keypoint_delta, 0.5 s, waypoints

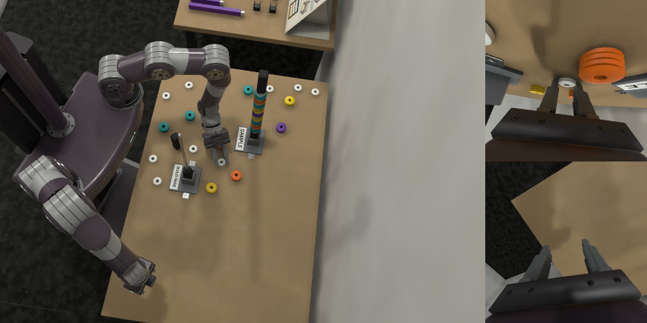R -248 1405 171, 0 100 0, 40 0 92, 60. L -19 1548 633, 23 71 -67, 94 0 33, 30. Base. Camera 1568, 4 93 38, 100 -4 0

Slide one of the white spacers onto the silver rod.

R500500500500500500500500500 L501467500487500495506500504 B500500500
